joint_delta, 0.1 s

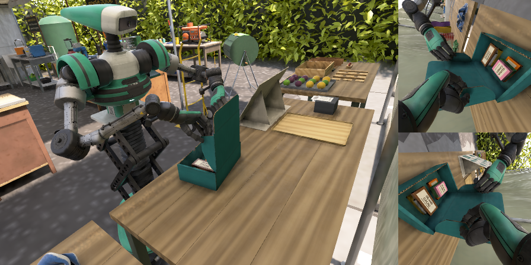R joints 45 35 -39 107 62 -62 -63, 547 -56 208, 64 5 -76, -9 100 -1, 0, tips 17 44 120, 21 61 124, 4 58 122, -13 61 122, -27 63 109. L joints 38 57 -36 120 62 -52 -49, 520 160 208, 64 9 -77, -15 99 -1, 0, tips 18 -44 120, 21 -61 124, 5 -58 122, -12 -63 122, -28 -65 109. Torso joints 286. Base. Camera 1019 -613 618, -58 67 -46, 78 62 -9

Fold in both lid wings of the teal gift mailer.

R496511507501521501479507t500495500i500505500m500505500r500506500l500506500 L493515506502522509482506t500503500i500495500m500495501r500494500l500494500 B500500500
